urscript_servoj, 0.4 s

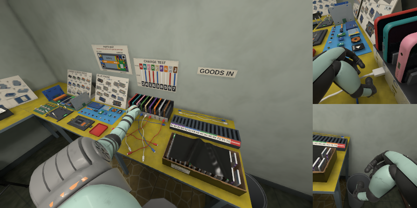R joints -6 51 12 129 91 -77 59, 377 -288 1014, 2 57 -82, 100 -4 0, 14, tips 14 21 91, 14 58 91, 6 37 62. L joints 17 38 20 58 5 -70 133, 424 714 839, 50 26 -82, 46 -89 0, 14, tips 14 -21 91, 14 -59 92, 5 -36 62. Torso joints 319. Base. Head 44 35. Camera 86 61 1463, 56 57 -60, 69 -72 -4
servoj([-0.0984, 0.8824, 0.2150, 2.2468, 1.5820, -1.3507, 1.0232]) # right
rq_move(211) # right
set_thumb([0.014, 0.021, 0.091]) # right
set_index([0.014, 0.058, 0.091]) # right
set_middle([0.006, 0.037, 0.062]) # right
servoj([0.2963, 0.6555, 0.3575, 1.0058, 0.0920, -1.2235, 2.3201]) # left
rq_move(211) # left
set_thumb([0.014, -0.021, 0.091]) # left
set_index([0.014, -0.059, 0.092]) # left
set_middle([0.005, -0.036, 0.062]) # left
set_torso([0.319])
set_base([0.000, 0.000, 0.0000])
set_head([0.7610, 0.6088])

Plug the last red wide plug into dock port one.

servoj([-0.0959, 0.8838, 0.2142, 2.2461, 1.5823, -1.3514, 1.0253]) # right
set_index([0.014, 0.058, 0.092]) # right
servoj([0.0847, 0.6560, 0.4205, 1.4566, 0.3513, -1.3660, 2.1057]) # left
set_thumb([0.014, -0.021, 0.090]) # left
set_index([0.014, -0.058, 0.092]) # left
set_middle([0.005, -0.036, 0.063]) # left
set_base([0.000, 0.000, 0.0003])
